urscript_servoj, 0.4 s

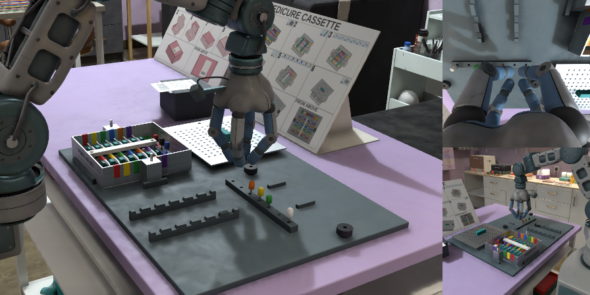R joints 65 -66 27 89 0 64 -43, 553 -137 90, 0 0 -100, 71 71 0, 18, tips 0 -19 158, 18 0 157, 0 19 158, -19 0 158. Torso joints 553. Base. Camera -19 -1006 544, 48 79 -39, 86 -51 2
servoj([1.1307, -1.1594, 0.4631, 1.5545, -0.0061, 1.1247, -0.7540])
rq_move(226)
set_thumb([0.000, -0.019, 0.158])
set_index([0.018, 0.000, 0.157])
set_middle([0.000, 0.019, 0.158])
set_ring([-0.019, 0.000, 0.158])
set_torso([0.553])
set_base([0.000, 0.000, 0.0000])

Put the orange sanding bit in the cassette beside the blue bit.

servoj([1.1375, -1.0902, 0.5083, 1.5124, -0.0057, 1.1214, -0.8307])
set_base([0.000, 0.000, 0.0001])
